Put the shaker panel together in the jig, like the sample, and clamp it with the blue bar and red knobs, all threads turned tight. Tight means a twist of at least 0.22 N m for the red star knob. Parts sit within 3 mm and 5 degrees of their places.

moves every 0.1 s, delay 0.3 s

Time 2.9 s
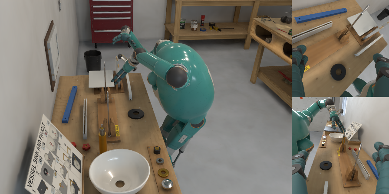C531 R464678722503508400402483495126t500425646i512574647m488574647e508733782 L468687624455573551547471583126t500575645i512426647m488426647e537645532

hold
R501496500e496500495 L501496500e503494501
R502487500500500501500e490496488 L501487500500500501500e508481504
R503477500500500502500e488488483 L502477500500500502500e514465508
R502472501e490480483 L502471501500500502500e519454513
R502472501500500501500e492477485 L502470500e520450516
R500475500e495477487 L501475500e518452518
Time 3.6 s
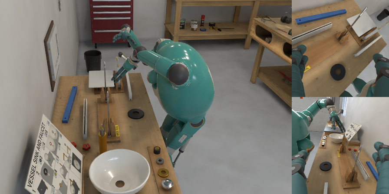C531 R465673722503507400402482495126t500425646i512574647m488574647e505730778 L469682624453572551548472583126t500575645i512426647m488426647e540638534

R499481500500500499500e500479488 L499482499e515455520
R496491500500500498500e506483488 L497492499500500498500e509457522
R495502499501500497500e507493491 L496502499500500497500e501474515
R497505499 L497505500
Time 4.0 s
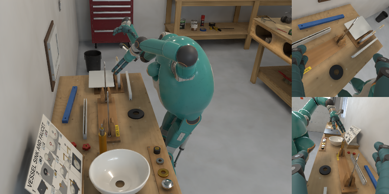C531 R466661722503507400402481495126t500425646i512574647m488574647e502720772 L469670624453572551548472583126t500575645i512426647m488426647e548617541

R498505500
hold
hold
hold
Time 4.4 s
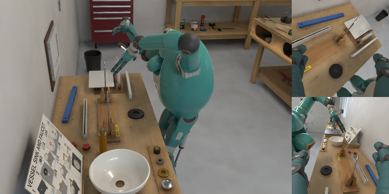C531 R464663722504508400401484495126t500425646i512574647m488574647e504719769 L468671624455573551547471583126t500575645i512426647m488426647e548610545

B500502502
B500506506
B500511510
B500516514
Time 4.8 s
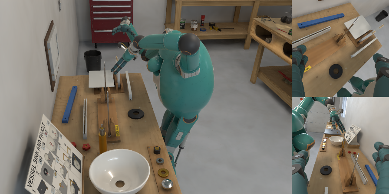C531 R464662722504508400402483495126t500425646i512574647m488574647e504719769 L468671624455573551547471583126t500575645i512426647m488426647e549611545

B499520518
B499523521
B499526525
B499529527
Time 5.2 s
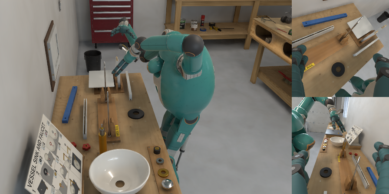C531 R463662712508508401402483491126t500425646i512574647m488574647e501719761 L471671614453573549544471585126t500575645i512426647m488426647e554611538

B499532530
B499535532
R501499499 B499536533
B499537534
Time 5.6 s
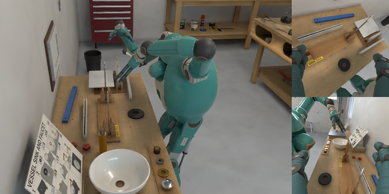C531 R461662692516508402403483483126t500425646i512574647m488574647e495719744 L477671596449573545537471588126t500575645i512426647m488426647e566611527

B499538535
B499538536
B498538536
B498538535
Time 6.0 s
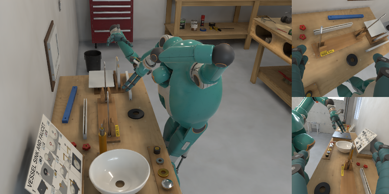C531 R462662667526508404405483473126t500425646i512574647m488574647e490719722 L487671572444573540528471592126t500575645i512426647m488426647e583611513

B499536533
B499534532
B499532530
B499530527
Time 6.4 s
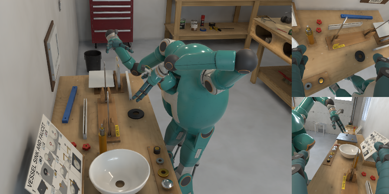C531 R465662641536508407408483463126t500425646i512574647m488574647e487719699 L500671549441573534518471594126t500575645i512426647m488426647e601611501

B499527524
B499523522
B500519518
B500515514
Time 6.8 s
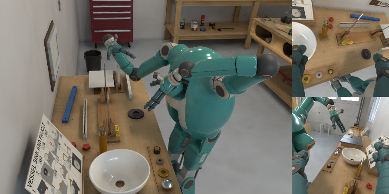C531 R469662621543508410412483456126t500425646i512574647m488574647e486719681 L512671533438573529510471595126t500575645i512426647m488426647e617611492

B500512511
B500507507
hold
hold
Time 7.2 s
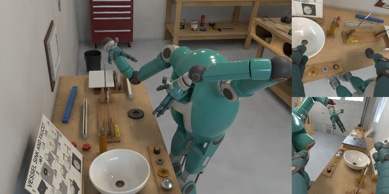C531 R472662610547508412414483452126t500425646i512574647m488574647e487719671 L519671524437573526506471596126t500575645i512426647m488426647e626611489

hold
hold
hold
R495499499504500498500t500504500i500496500m500496500 L503494498t500496500i500504500m500504500
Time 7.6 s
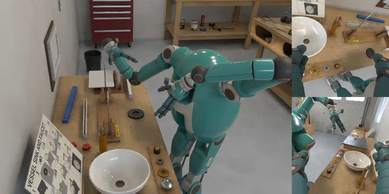C531 R472662609548508412414483452126t500425646i512574647m488574647e486719670 L519671524437573526505471596126t500575645i512426647m488426647e627611488

R488499500509500494500t500512500i500488500m500488500 L506487497499500501500t500490500i500509500m500509500
R482501500515501490500e489473525 L513479493498500503500t500492503i500506502m500506502
R480506498521503486500t500510499i500490499m500490499e489467531 L522476488496501504500t500499500i500501500m500501500
R481511498525504484500t500507499i500489499m500489499 L531476483495501506500t500499499i500503499m500503499
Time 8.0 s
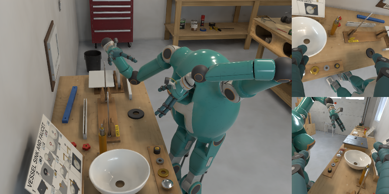C531 R470662609548511413414490451120t500430646i512568647m488568647e484716671 L521668523436573525506472596122t500570646i512431647m488431647e629612488

R483515498526505483500t500506500i500489500m500489500 L537481479495501506500i500502499m500502499
R484516497527507484500t500506500i500488500m500488500e492467520 L539486477495501506500t500498499i500503499m500503499
R484517498527508484500t500507500i500487500m500487500e493462523 L539490477494501506500t500494501i500505501m500505501
R484517499527510485500t500508500i500488500m500488500 L541492477494501507500t500482502i500515502m500515502e507576491
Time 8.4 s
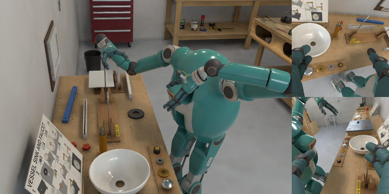C531 R462667609549530418413526458095t500442645i512554646m488554646e480702681 L533658516430569521509478597114t500566646i512435647m488435647e643633479

R485517499527511486500t500508500i500488500m500488500 L542493476494500507500t500498501i500503501m500503501
R486516498526512487500t500509500i500488500m500488500 L543494475494500506500t500505499i500496499m500496499
R486519497526514487500t500509500i500495500m500495500 L543497475494501506500
R486519498526515488500t500509500i500495500m500495500 L541500476494501506500
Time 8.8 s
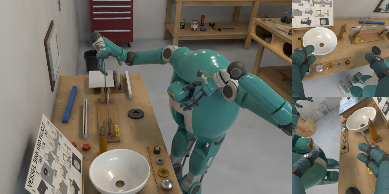C531 R455674608547550427419557487071t500451646i512539647m488539647e477688688 L550654505423562517512488599094t500555647i512444648m488444648e646667473

R486518498526516489500t500511500i500497500m500497500 L541504477494501506500t500501499
R486518498525517490500t500502500 L537511480495501504500
R486519497525518492500t500511498i500489498m500489498e492480493 L531517483497501503500e511533520
R486519497525520493500t500505500i500499500m500499500e493478493 L520517488e519521522
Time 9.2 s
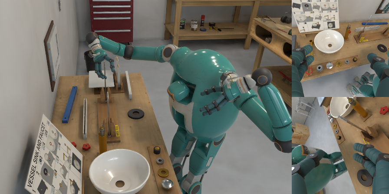C531 R449683608544567441433568528053t500462646i512532647m488532647e473678686 L567654495418555513513497599109t500564646i512438647m488438647e647689477

R487518498524521494500t500511498i500493499m500493499e493483490 L511514494499500500500e520510519
R487517498523521495500t500500501i500504501m500504501e493489487 L504507498e513503510
R486521497523522495500
R486520497522523497500 L500500500
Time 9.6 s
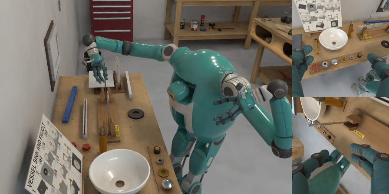C531 R443691607537582457454557568039t500471645i512526646m488526646e470670683 L576660489416553512514501599109t500564645i512437647m488437647e652699486

R487519497522524499500e493488486
R488519497522524500500e493488485
R487519498521525501500 L500500500
R487521497520525502500
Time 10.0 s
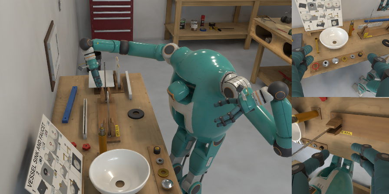C531 R437700607530592475484531594043t500469646i512529647m488529647e466667676 L577661489416553511514501599109t500564645i512437647m488437647e654699487

R487520497519525504500e494494483
R488520498519526506500e495493483
R488520498518526507500
R488520497517526508500
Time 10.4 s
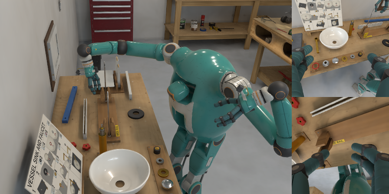C531 R431709606521597494520501598043t500469646i512530647m488530647e463665668 L577661489416553511514501599109t500564645i512437647m488437647e654699487

R488521498517526510500
R488521498516526511500e496498479
R488521498515525512500e496498478
R488521498514525514500
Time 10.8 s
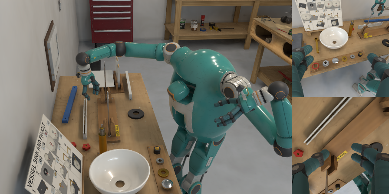C531 R426717606511598514557482581043t500469646i512530647m488530647e461665660 L577661489416553511514501599109t500564645i512437647m488437647e654699487

R489523498514525516500
R488524500513525517500
R488527501512524517500
R487532502509519515500
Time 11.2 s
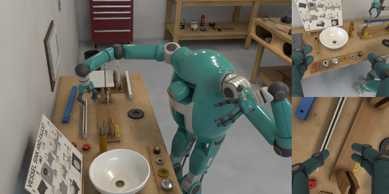C531 R420727606500594533585482550043t500469646i512530647m488530647e460667650 L577661489416553511514501599109t500564645i512437647m488437647e654699487

R488535504507514512500
R491530505504508507500
R494521504502504503500
R497510502500501501500
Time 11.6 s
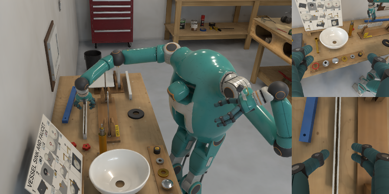C531 R415740607492587548598497521043t500469646i512530647m488530647e460674640 L577661489416553511514501599109t500564645i512437647m488437647e654699487

hold
hold
R499506504t500503500i500497500m500497500
R498513508501499500500t500506499i500495499m500495499
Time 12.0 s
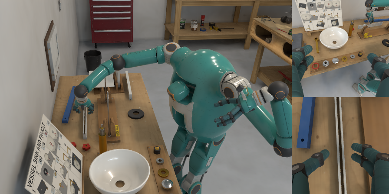C531 R413745608491586549598500518043t500469646i512530647m488530647e461677638 L577661489416553511514501599109t500564645i512437647m488437647e654699487

R497521513t500503500i500497500m500497500
R496526516t500507498i500495499m500495499
R496527517t500515495i500489497m500489497
R497523514t500506500i500494500m500494500
